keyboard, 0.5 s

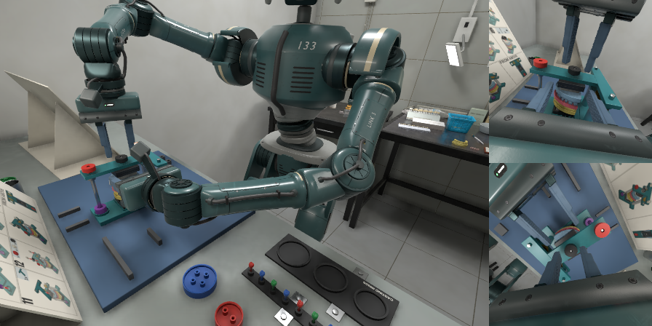R -269 235 504, 0 100 0, -92 0 -38, 36. L -239 281 471, -71 17 69, 70 1 72, 64. Base. Camera 1249, 1 46 89, 100 -3 0

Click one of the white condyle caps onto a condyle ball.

R> d3 f18 w119 q11 L> d106 r31 s61 k7 q2 l9
